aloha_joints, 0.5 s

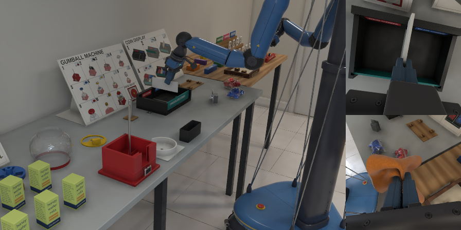R joints 10 19 82 54 -106 84, 537 -122 972, -3 79 -61, 99 12 10, 7. L joints 44 7 100 4 -87 -13, 426 528 903, 29 17 -94, 51 -86 0, 4. Torso joints 752. Base. Camera -1175 1435 1508, 79 -47 -39, -49 -87 4
[0.771, 0.115, 1.738, 0.078, -1.524, -0.223, 0.04, 0.179, 0.332, 1.424, 0.943, -1.858, 1.465, 0.08, 0.752, 0.000, 0.000, 0.000]

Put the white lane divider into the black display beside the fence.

[0.774, 0.110, 1.726, 0.079, -1.506, -0.227, 0.00, 0.179, 0.332, 1.425, 0.943, -1.858, 1.462, 0.05, 0.752, 0.000, 0.000, 0.000]
